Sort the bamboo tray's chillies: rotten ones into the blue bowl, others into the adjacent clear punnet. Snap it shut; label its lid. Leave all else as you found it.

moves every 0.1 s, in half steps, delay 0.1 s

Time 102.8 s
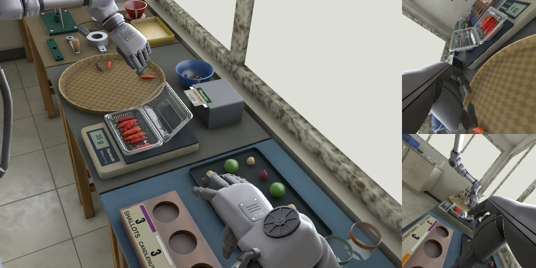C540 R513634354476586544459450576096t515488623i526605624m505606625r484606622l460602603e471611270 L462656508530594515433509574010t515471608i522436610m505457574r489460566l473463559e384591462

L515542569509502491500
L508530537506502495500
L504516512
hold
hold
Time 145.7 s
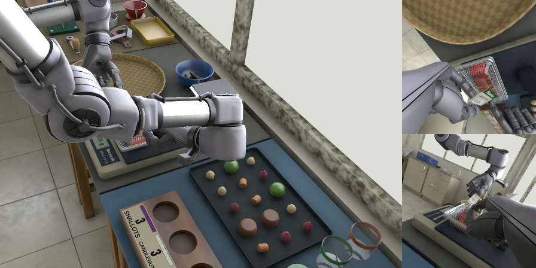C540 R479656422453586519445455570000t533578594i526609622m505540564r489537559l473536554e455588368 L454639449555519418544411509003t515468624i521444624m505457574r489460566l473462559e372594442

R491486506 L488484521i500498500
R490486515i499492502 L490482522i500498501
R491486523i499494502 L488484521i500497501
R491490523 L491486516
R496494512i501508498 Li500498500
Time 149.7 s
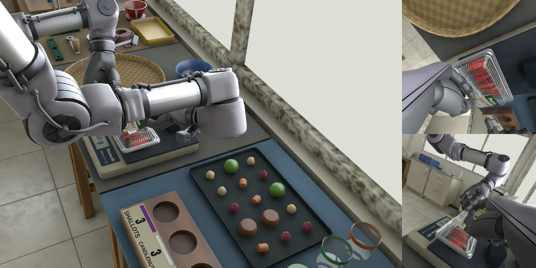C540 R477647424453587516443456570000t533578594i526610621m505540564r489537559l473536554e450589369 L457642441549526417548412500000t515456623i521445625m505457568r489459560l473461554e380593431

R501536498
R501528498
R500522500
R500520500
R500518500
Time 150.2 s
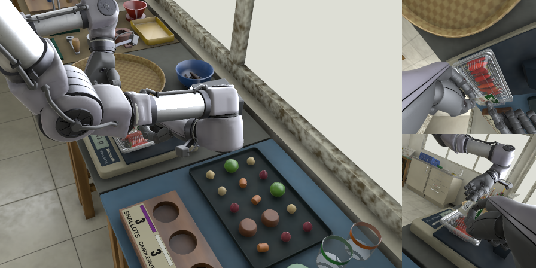C540 R478655424453587516443456570000t533578594i526610621m505540564r489537559l473536554e453588370 L456642441549526417548412500000t515456624i521445625m505457568r489459560l473461554e380593431

R500518500
R500512500
Ri500497502 Lt501498500
Ri499493503 Li500502499
Ri499492504
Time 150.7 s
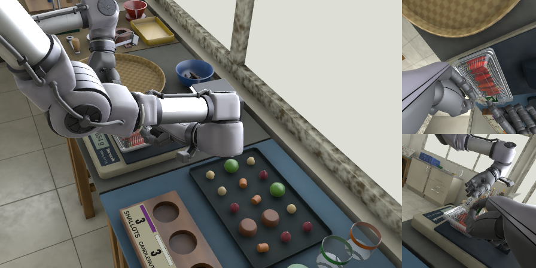C540 R478658424452586517443455569000t533578594i527616619m505540564r489537559l473536554e456587371 L457642441549526417548412500000t515456624i521445625m505457568r489459560l473461554e380593431

Ri499493503 Lt501497499
R498506499i499492503 Li500503499
Ri499490504
hold
R498504499i499489504
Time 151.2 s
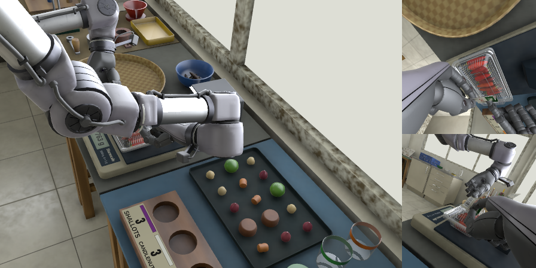C540 R478658424452586517443455569000t533578594i527616619m505540564r489537559l473536554e456587371 L457642441549526417548412500000t515456624i521445625m505457568r489459560l473461554e380593431

R497496500i499489504
R497486500i499488505 Lm500500499
R498478499i499488504
R500476500i499491503
R499482502i500498501
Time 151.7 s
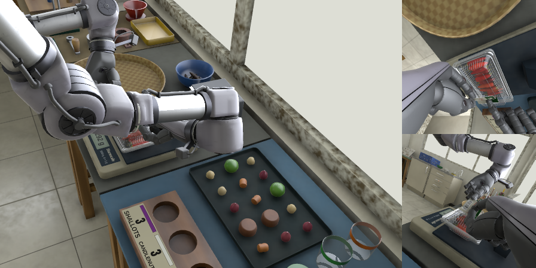C540 R478654424453587516443456570000t533578594i526603624m505540564r489537559l473536554e453588370 L456642441549526417548412500000t515456624i521445625m505457567r489459560l473461554e380593431

Ri501506498
Ri501508497
Lr500499499
R500500500 Li500504499
R498508496
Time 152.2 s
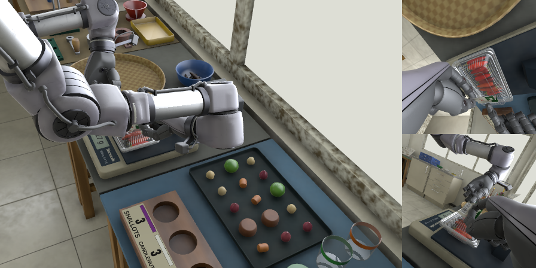C540 R477652424453587516443456570000t533578594i526609622m505540564r489537559l473536554e452588370 L456642441549526417548412500000t515456624i521445625m505457567r488459560l473461554e380593431

R495514494 Ll500500499
R496518495 Lt501496499m500499499
R498518499
R500516500
R500516500
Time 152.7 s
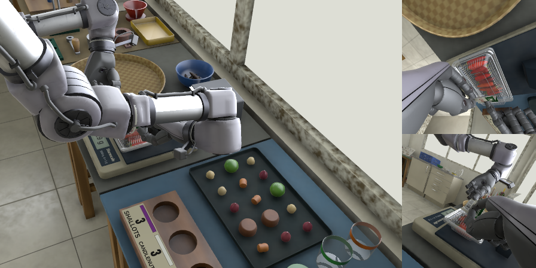C540 R477656423453587516443456570000t533578594i527611621m505540564r489537559l473536554e454588370 L456642441549526417548412500000t515456624i521445625m505456567r488458560l473461554e380593431

R500514500 Li500504498
R498508499i500496502 Lt501497499i500503499
Lt500499500i500501500
Ri499494503 Lt500501500i500499500
Ri499493503
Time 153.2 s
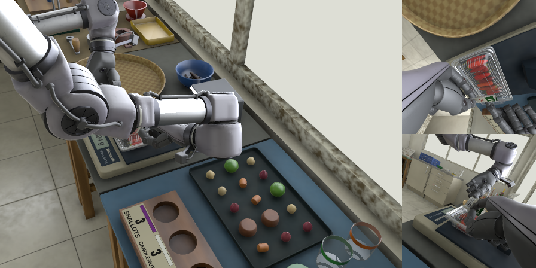C540 R477658423452586517443455569000t533578594i527616619m505540564r489537559l473536554e455587370 L457642441549526417548412500000t515456624i521445625m505456566r488458560l473461554e380593431

Ri499492503 Lt500501500i500499500
Ri499491504 Lt500502500i500498500
Ri499490504 Lt500503500i500497500
Ri499489504 Lt500508500i501493500m500500502r500501502l500500501
Ri499488504 Lt500509500i501492500m500501505r500501504l500501504
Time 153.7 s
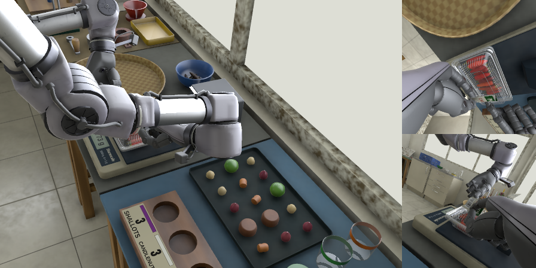C540 R477657423452586517443455569000t533578594i527615619m505540564r489537559l473536554e455587370 L457642441549526417548412500000t515459624i521442625m505456567r488458560l473461554e380593431

Ri499488505 Li501492501m500501505r500501505l500501504
Ri499488505 L498500499m500500505l500501504
Ri499487505 Li500496501m500500503r500501502
Ri498485505 Lr500500501
Ri498484505 L498498499i500498501m500500501r500500501l500500501
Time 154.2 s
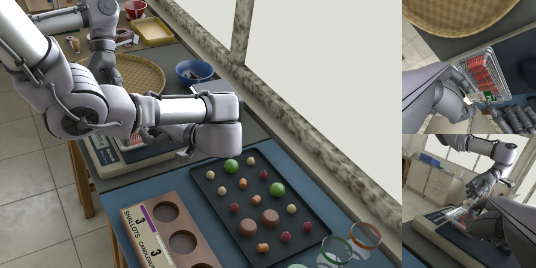C540 R477657423452586517443455569000t533578594i527614620m505540564r489537559l473536554e455587370 L457642442549526417548412500006t515467624i522435625m505456573r489460565l473462559e380593431

hold
hold
Ri498484505 L498498499i500501500
Ri498483505 L498498499i500502500
Li499504499
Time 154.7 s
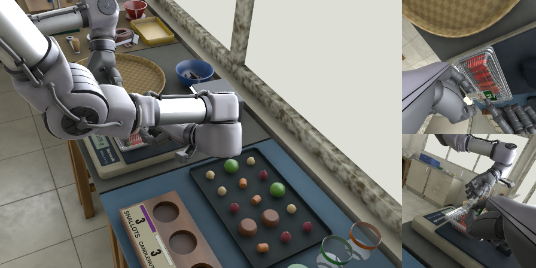C540 R477657424452586517444454569000t533578594i527613620m505540564r489537559l473536554e455587370 L457641441549526417548412500007t515467624i522434626m505456574r489460566l473462559e380593431

Ri498482505 Li499504499
Ri498482505 Li499504500
Ri498481505 Li500502500
hold
Ri498481505
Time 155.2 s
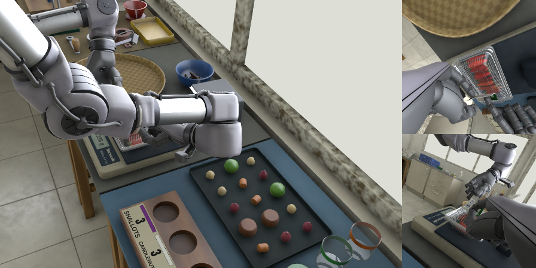C540 R477657424452586517444454569000t533578594i527612620m505540564r489537559l473536554e455587370 L456641441549526417548412500004t515467624i522439626m505456574r489460566l473462559e380593431

Ri498481505
hold
Ri498480505
hold
L500498497
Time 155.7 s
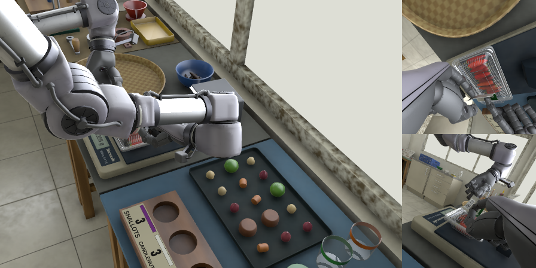C540 R477657424452586518444454569000t533578594i527611621m505540564r489537559l473536554e455587370 L457641441549526417548412500004t515467624i522439625m505456574r489460566l473462560e380593431

Ri498480505
Ri498479505
hold
hold
L499500502
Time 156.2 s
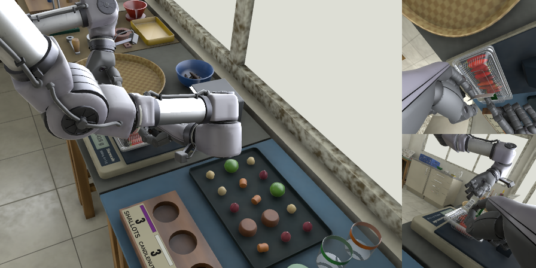C540 R477657424452586518444454569000t533578594i527611621m505540564r489537559l473536554e455587370 L456641441549526417548412500004t515467624i522439625m505456574r489460566l473462560e380593431

L497500505
Ri498479505 L495500507
L494500508
Ri498478506 L492500511
L491498513
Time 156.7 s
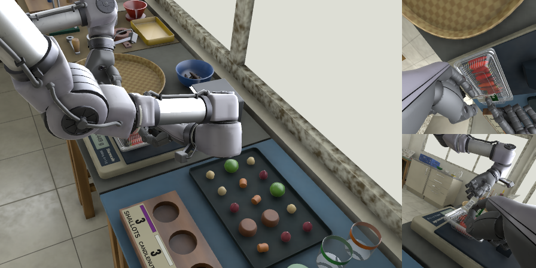C540 R477657424452586518444454569000t533578594i527611621m505540564r489537559l473536554e455587370 L455641443549526417548412500004t515467624i522439625m505456574r489460566l473462560e379593433

L491498516
L489498519
L488498521
L485496521
L486492524
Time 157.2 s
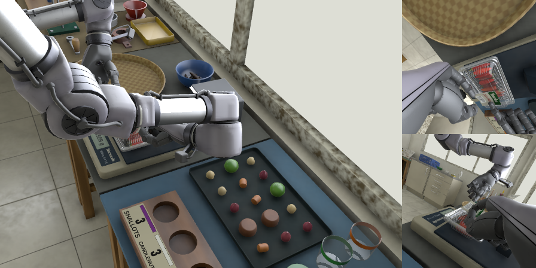C540 R477657424451586518444454569000t533578594i526611621m505540564r489537559l473536554e455587370 L453640448549526417548412500004t515467624i522439625m505456574r489460566l473462560e375594439

R499510494i498479505 L486488524
R498502496 L487486522
R495494497 L486484520
R494488501i498480504 L487482518
R491486506i498482503 L490484518
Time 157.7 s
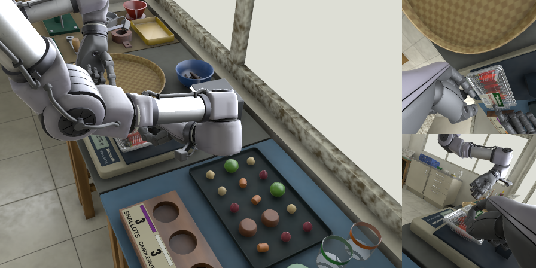C540 R476655424452586517444455569000t533578594i526603624m505540564r489537559l473536554e452588370 L449637454549526417548412500004t515467624i522439625m505456574r489460566l473462560e370594446

R489486516i499490501 L495492511
R490486522
R494492515i500503499 L500500500
Ri501514498 L500500500
Ri502517497
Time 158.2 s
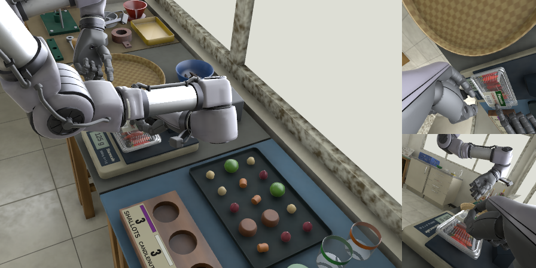C540 R474652428453587516443456570000t533578594i525593625m505540564r489537559l473536554e449588372 L448635456549526417548412500004t515467624i522439625m505456574r489460566l473462560e369594448

R500500500
R499500502i501507497
R499508504500504503500
R500514507502506504500i500502499
R502518504
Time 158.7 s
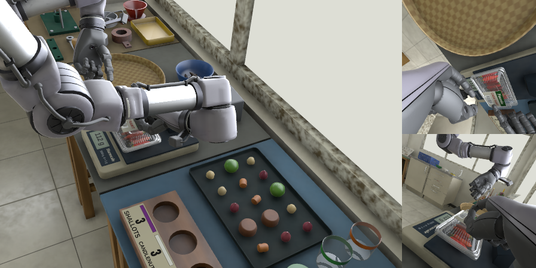C540 R474653428452586517445455571000t533578594i526610621m505540564r489537559l473536554e450588372 L448635456549526417548412500004t515467624i522439625m505456574r489460566l473462560e369594448

R500518503500502500500
R499518502
R499516502
R500512500
Rt500497503
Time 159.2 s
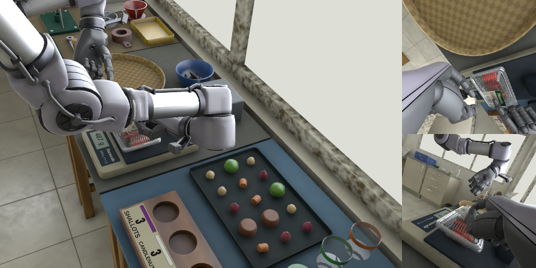C540 R475656429452586518446455571000t533581592i527611621m505541564r489537559l473536554e453587373 L448635456549526417548412501004t515467624i522439625m505456574r489460566l473462560e369594448

Rt500496504
R496506499t499495505i500498501
R496498499t499495506
R494488498t499494506i500497501
R492484504499502502500t500495506
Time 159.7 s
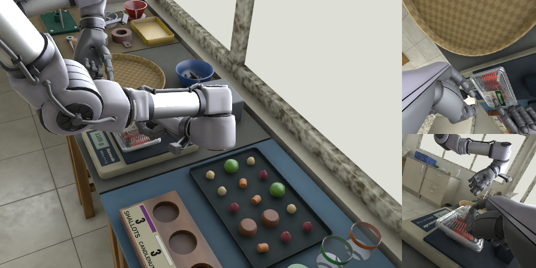C540 R474656429452586518446455571000t533580592i527611621m505540564r489537559l473536554e452587373 L448635456549526417548412500004t515467624i522439625m505456574r489460566l473462560e369594448

R489484512500502503500t500498502i500500499
R485492521500504503500t500502498i500501500
R483500527500506503500
R488510521
R494516508
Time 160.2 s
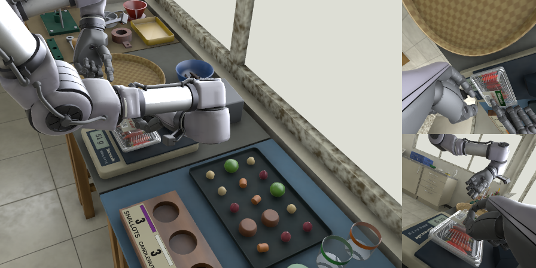C540 R471654434451585520450454573000t532577595i526610622m505540564r489537559l473536554e448588374 L448635456549526417548412500004t515467624i522439625m505456574r489460566l473462560e369594448

R500520500
R500520500
R498516499t500499501
Rt500497503
Rt500496505
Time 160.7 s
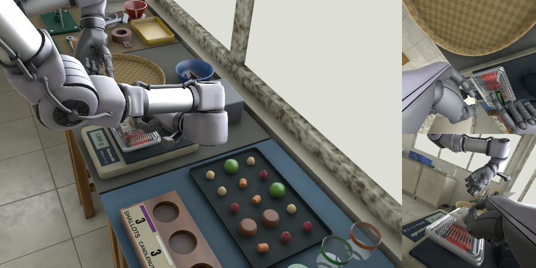C540 R471656435451585520449454573000t533581591i526610621m505541563r489537559l473536554e450587375 L448635456549526417548412500004t515467624i522439625m505456574r489460566l473462560e369594448

R495510497m500499502
R493502495t500495506
R493494495t500494507m500499502
R493486495
R497482498
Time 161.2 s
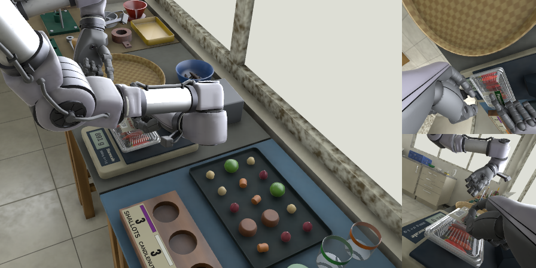C540 R470655434451585520449454573000t533577595i526610622m505540565r489537559l473536554e448588374 L448635456549526417548412500004t515467624i522439625m505456574r489460566l473462560e369594448

R498488499t500500499m500500499
Rt500502497
Rt500503497
hold
R501496498 L499498502t500503500i500498500
